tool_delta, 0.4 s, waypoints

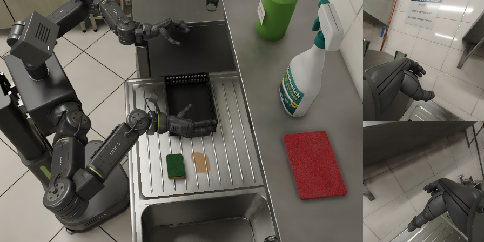R 84 969 571, 71 32 62, 69 -17 -70, 81, tips 13 -10 103, 18 89 104, 3 90 105, -11 90 102, -24 88 86. L 24 1004 926, 85 30 -43, -52 34 -78, 47, tips 13 -10 105, 18 -70 106, 3 -70 105, -10 -69 102, -23 -70 91. Camera 1348, 2 87 49, 100 -2 0

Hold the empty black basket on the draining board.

R326453519549490472500 L412627544481473549497t499499499i500502500m500503501r500501500l500500500
